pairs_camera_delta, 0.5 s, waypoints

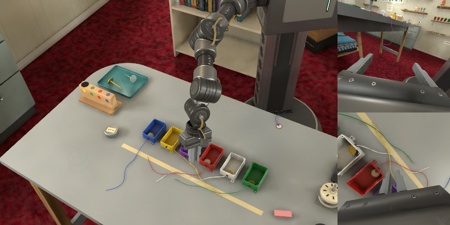R 92 168 1405, -1 84 54, -87 26 -43, 13. L 783 50 1661, -98 9 20, 8 -72 69, 110. Camera 2062, -8 -67 -73

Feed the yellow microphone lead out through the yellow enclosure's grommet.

R: position x=+4 y=+33 z=+31 rotation rx=+0.9 ry=+4.6 rz=-6.4 | L: position x=+0 y=+0 z=+0
